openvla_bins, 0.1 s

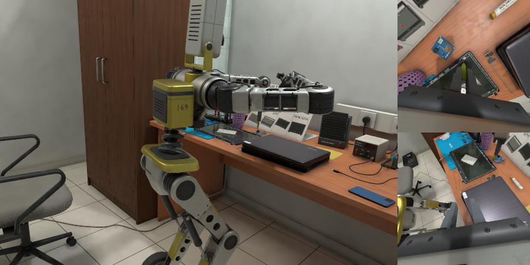R 310 -108 1516, -38 48 79, 87 -11 48, 30. L 341 -79 1902, -6 95 30, -15 29 -95, 10. Base. Camera 1320, 4 -96 -29

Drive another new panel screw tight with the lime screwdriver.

128 128 128 128 128 128 69 128 129 128 128 128 128 0 128 128 128
